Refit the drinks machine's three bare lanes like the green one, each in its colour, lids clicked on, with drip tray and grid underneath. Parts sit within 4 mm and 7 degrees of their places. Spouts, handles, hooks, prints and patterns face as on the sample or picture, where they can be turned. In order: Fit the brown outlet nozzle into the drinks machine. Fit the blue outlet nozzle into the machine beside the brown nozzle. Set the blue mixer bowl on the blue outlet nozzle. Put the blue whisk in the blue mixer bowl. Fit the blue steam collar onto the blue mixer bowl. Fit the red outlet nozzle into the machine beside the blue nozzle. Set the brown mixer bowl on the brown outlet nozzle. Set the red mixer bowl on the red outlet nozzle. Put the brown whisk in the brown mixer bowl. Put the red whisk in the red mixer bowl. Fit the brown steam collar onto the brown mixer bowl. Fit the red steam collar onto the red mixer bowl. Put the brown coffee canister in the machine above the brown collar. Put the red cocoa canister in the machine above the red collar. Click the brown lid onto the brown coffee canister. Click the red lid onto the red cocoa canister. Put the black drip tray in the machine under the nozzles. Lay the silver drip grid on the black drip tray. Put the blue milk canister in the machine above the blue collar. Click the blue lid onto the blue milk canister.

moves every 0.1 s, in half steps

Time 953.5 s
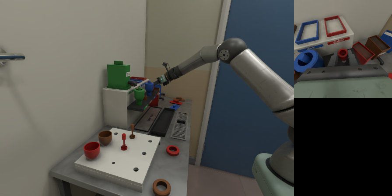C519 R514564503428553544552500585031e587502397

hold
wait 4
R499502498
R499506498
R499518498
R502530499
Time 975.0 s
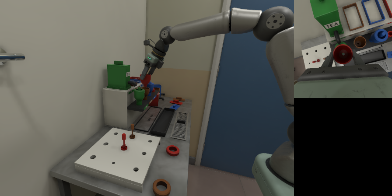C519 R500539434458588521550504586057e602482374

R538486604508506501500
R538484604508506501500
R540484603508506501500
R539484606508504501500
R536490605507504502500
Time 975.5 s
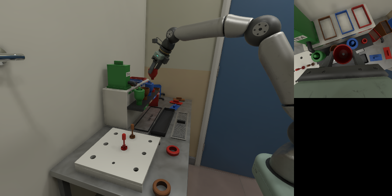C519 R512535465458586530555497584057e603485384

R534498605506504501500
R527514602
R518530601503502500500
R506552595501500502500
R497566582498496501500
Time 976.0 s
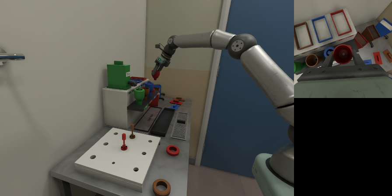C519 R517543493458585532555496583057e599498401

R489576566494496499500
R486574551493496500500
R485558534496496501500
R490536517
R494516505
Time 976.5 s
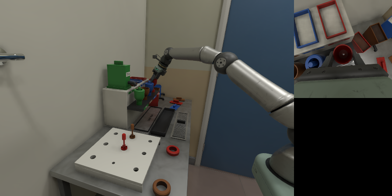C519 R514558503457586527553499585057e593515414

hold
R500500500497500500500
hold
R500500500500500500500
hold
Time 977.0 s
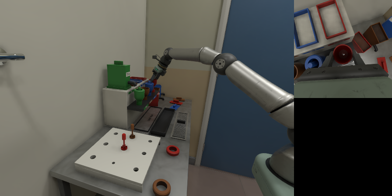C519 R514559503458587526553500585057e593517415

hold
hold
R502502499
R502506499
R502512499
R502518499
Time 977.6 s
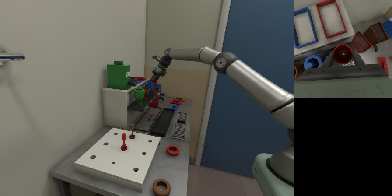C519 R514560502458587526553500585057e593515415

R500522500
R500524500
R498530501
R500528500
R500522500
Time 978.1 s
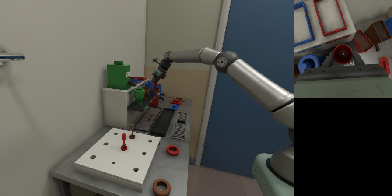C519 R514564502457586527553500585057e594514414

R500516500
R498510501
R500504500
R500502500
hold
hold
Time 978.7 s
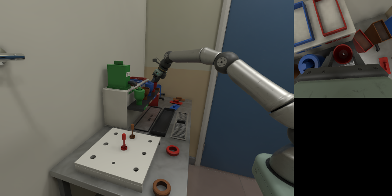C519 R514564503457586527553500585057e594515415

hold
hold
R500502500499498498514
hold
R500502500500500500500
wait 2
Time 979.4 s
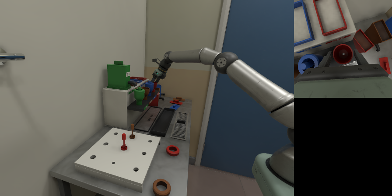C519 R514564502457587526552500585071e594515415

hold
R503486498
R508470494
R514448485
R516436471499500498464
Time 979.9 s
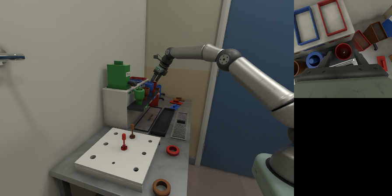C519 R516558501457587526552500585071e595512413

R514440442498498497500
R506452415496498495500
R504460399495498494500
R502470396495496494500
R501488394495496494500
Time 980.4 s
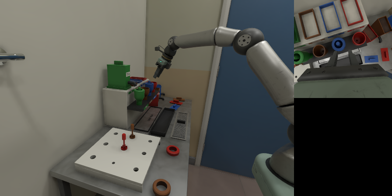C519 R518545476461589522550500586035e601493397

R496506391495496494500
R494526395
R493540400498498497500
R490548403498496497500
R488552404498496497500
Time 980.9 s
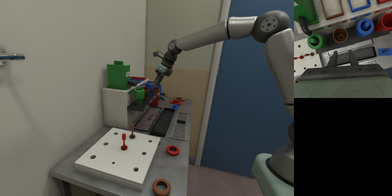C519 R516553450463591520548501588035e606482381

R486552405498496497500
R484550405498496497500
R478550407499496498500
R469548408499496498500e488498481
R458546411499496498500
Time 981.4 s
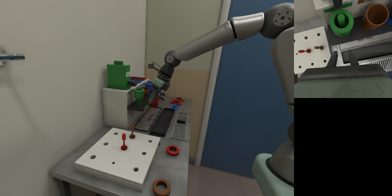C519 R510568422465592517545501589035e605480372

R452544413499496498500
R445542416500496497500
R438538421500496497500
R434534429499496498500
R439528438500496500500
